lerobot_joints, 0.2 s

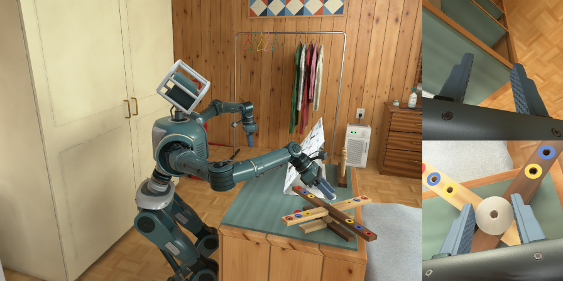R joints 98 57 -90 91 -125 70 59, 634 -372 984, 68 -24 -69, -33 -95 1, 42. L joints 106 66 -89 123 -84 98 -113, 387 271 958, 14 5 -99, -16 99 2, 44. Torso joints 293. Base. Camera 245 -1464 1544, -4 95 -31, 100 4 -1
{"right_j1.pos": 97.9, "right_j2.pos": 56.6, "right_j3.pos": -90.3, "right_j4.pos": 91.4, "right_j5.pos": -124.6, "right_j6.pos": 69.9, "right_j7.pos": 59.1, "right_grip.pos": 38, "left_j1.pos": 106.3, "left_j2.pos": 65.9, "left_j3.pos": -88.7, "left_j4.pos": 123.4, "left_j5.pos": -83.7, "left_j6.pos": 97.8, "left_j7.pos": -113.1, "left_grip.pos": 40, "t1.pos": 292.7, "forward.pos": 0.0, "left.pos": 0.0, "turn_left.pos": 0.0}

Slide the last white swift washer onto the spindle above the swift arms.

{"right_j1.pos": 96.5, "right_j2.pos": 56.8, "right_j3.pos": -90.7, "right_j4.pos": 91.7, "right_j5.pos": -125.9, "right_j6.pos": 68.7, "right_j7.pos": 60.1, "right_grip.pos": 29, "left_j1.pos": 106.3, "left_j2.pos": 66.0, "left_j3.pos": -88.7, "left_j4.pos": 123.4, "left_j5.pos": -83.7, "left_j6.pos": 97.9, "left_j7.pos": -113.2, "left_grip.pos": 40, "t1.pos": 292.8, "forward.pos": -0.1, "left.pos": -0.1, "turn_left.pos": 0.0}
